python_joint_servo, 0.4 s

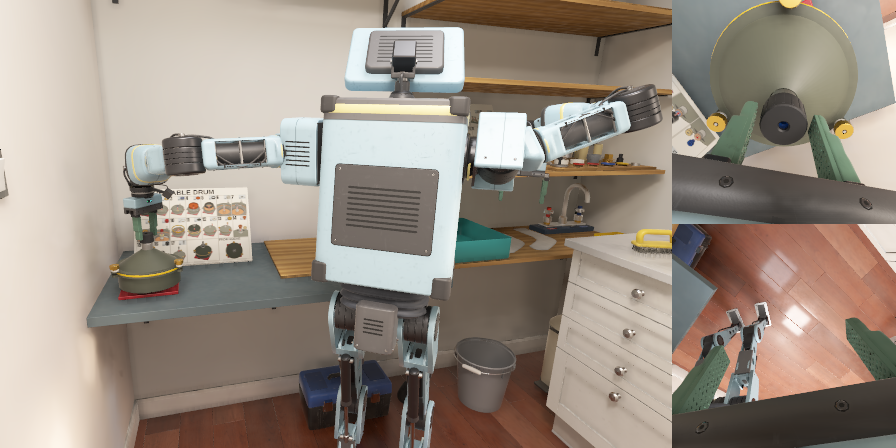R joints -20 116 28 126 108 -76 46, 326 -349 1117, 0 0 -100, 0 -100 0, 110. L joints 98 139 -102 82 91 -79 -149, -93 760 983, 0 0 -100, -100 3 0, 49. Torso joints 520. Base. Camera -1109 -191 1359, 92 30 -25, 31 -95 3
right.servo_j([-0.356, 2.027, 0.497, 2.199, 1.893, -1.325, 0.803])
right.gripper.move(0.110)
left.servo_j([1.711, 2.432, -1.778, 1.435, 1.581, -1.382, -2.599])
left.gripper.move(0.049)
torso.move(0.520)
base.move(0.000, 0.000, 0.000)

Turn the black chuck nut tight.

right.servo_j([-0.344, 2.022, 0.498, 2.203, 1.893, -1.331, 0.805])
left.servo_j([1.722, 2.436, -1.771, 1.434, 1.578, -1.390, -2.166])
torso.move(0.519)
